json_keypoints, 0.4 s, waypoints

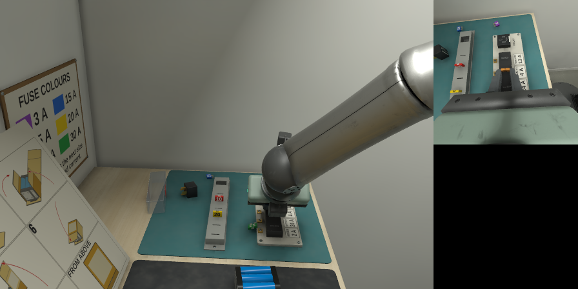R 530 -152 36, 1 -71 -71, -100 0 0, 18. Camera 603 585 464, 6 -93 -37, -100 -7 1
{"arm": {"points": [529.8, -67.2, 120.3, 549.3, -152.3, 35.7, 511.5, -152.4, 35.6]}}

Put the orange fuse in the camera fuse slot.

{"arm": {"points": [529.8, -67.6, 120.4, 554.8, -152.4, 35.7, 506.0, -152.5, 35.5]}}
